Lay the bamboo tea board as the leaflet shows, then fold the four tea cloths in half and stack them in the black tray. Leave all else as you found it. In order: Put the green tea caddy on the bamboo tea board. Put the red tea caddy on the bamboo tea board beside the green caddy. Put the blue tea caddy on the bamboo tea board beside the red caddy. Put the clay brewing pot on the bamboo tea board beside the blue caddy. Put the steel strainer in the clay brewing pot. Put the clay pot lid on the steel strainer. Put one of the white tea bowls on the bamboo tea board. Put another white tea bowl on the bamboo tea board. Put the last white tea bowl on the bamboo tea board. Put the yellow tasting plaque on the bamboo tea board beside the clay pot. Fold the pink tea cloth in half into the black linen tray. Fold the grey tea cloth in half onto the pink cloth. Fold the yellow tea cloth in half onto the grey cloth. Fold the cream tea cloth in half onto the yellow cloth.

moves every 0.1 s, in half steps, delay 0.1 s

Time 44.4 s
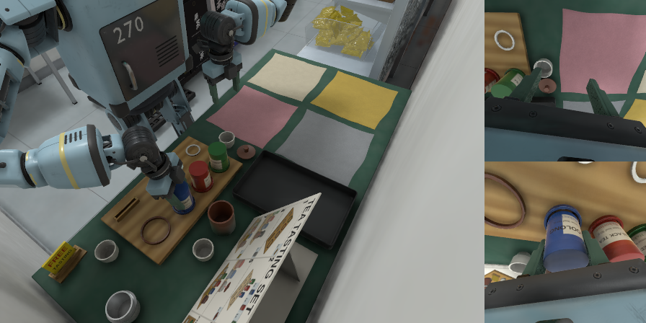C552 R454668353526597497512500599053e369600331 L481644432500600500573500568075e526599494

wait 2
R498498500
hold
R496500500
hold
R498502502
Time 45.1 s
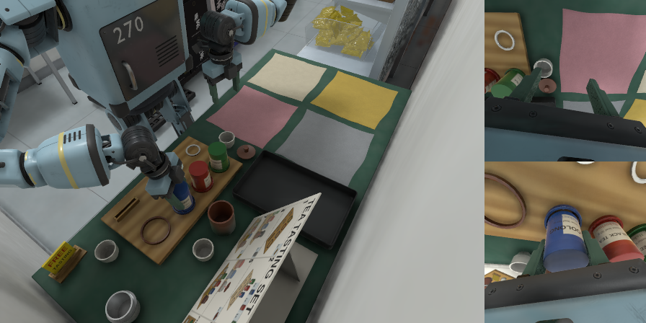C552 R454668353526597497512500599053e368599331 L481644432500600500573500568075e526599494

R500504500
R500506500
R500506500
R500506500
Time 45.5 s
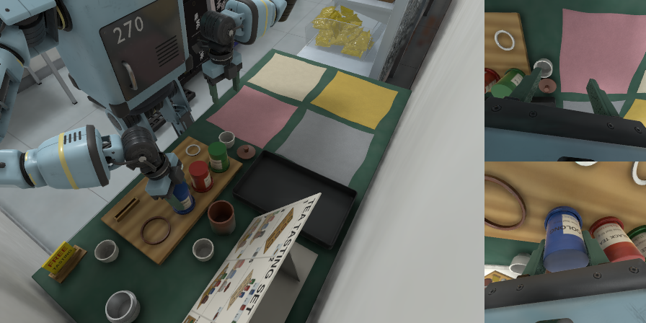C552 R453669353526597497512500599053e368600331 L481644432500600500573500568075e526599494

R500506500
R500504500
R500500500
hold
hold
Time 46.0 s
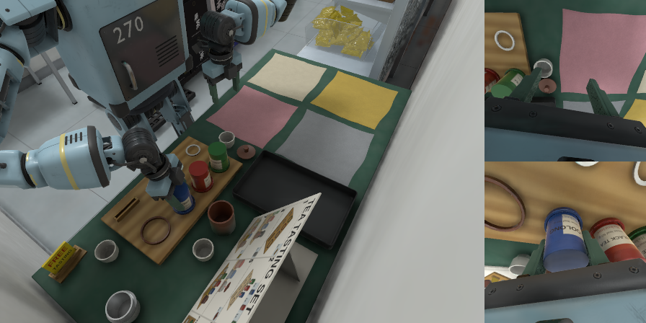C552 R453670353526597497512500599053e368600331 L481644432500600500573500568075e526599494

hold
hold
hold
R500500500500500500517
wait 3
